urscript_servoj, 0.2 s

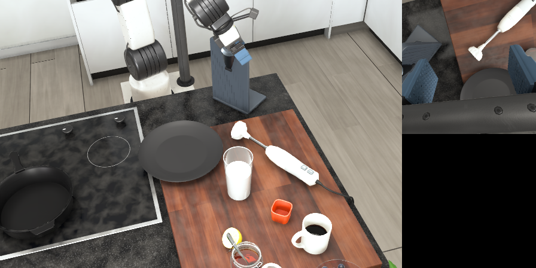R joints -18 -13 16 104 29 59 98, 614 271 377, 14 48 -86, 99 -8 12, 94. Camera 1868 -101 1283, -71 12 -69, 23 97 -7
servoj([-0.3074, -0.2355, 0.2720, 1.8187, 0.5096, 1.0304, 1.7174])
rq_move(0)

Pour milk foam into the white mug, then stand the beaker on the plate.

servoj([-0.2481, -0.2449, 0.3083, 1.8444, 0.6644, 0.9156, 1.6318])
